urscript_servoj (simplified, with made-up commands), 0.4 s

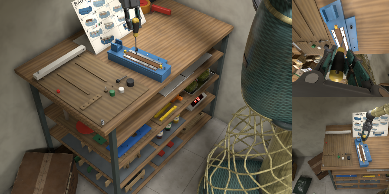R joints 145 48 2 103 -26 -55 -118, 634 -448 223, -15 40 -91, -92 -39 -1, 31. Torso joints 746. Base. Camera 601 1131 1276, -1 -71 -70, -100 1 0
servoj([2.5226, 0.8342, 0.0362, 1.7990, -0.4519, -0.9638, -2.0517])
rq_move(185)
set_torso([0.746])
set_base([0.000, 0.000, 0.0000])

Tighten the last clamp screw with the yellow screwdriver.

servoj([2.6597, 0.8052, -0.1584, 1.9584, -0.3013, -0.6121, -1.6229])
rq_move(255)
set_base([0.000, 0.000, 0.0002])
